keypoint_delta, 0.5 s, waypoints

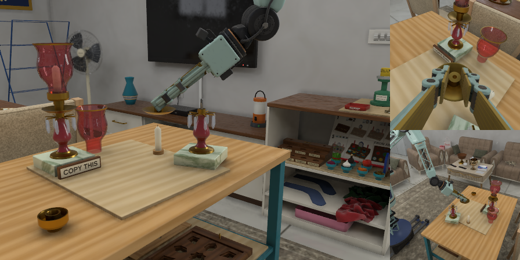R -93 183 1016, -78 62 4, 4 -1 100, 25. Base. Camera 390, 0 26 97, 100 0 0

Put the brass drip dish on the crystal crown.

R609448549501501508500501487 B500500500
